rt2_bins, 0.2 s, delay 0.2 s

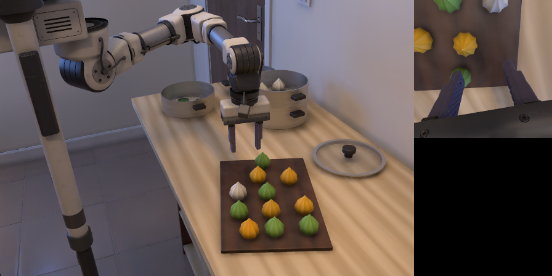R 548 -226 107, 0 0 -100, -95 30 0, 52. Base. Camera 94 -1033 644, 35 80 -48, 90 -43 -6

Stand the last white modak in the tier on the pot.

0 113 112 119 129 128 145 135 128 128 128
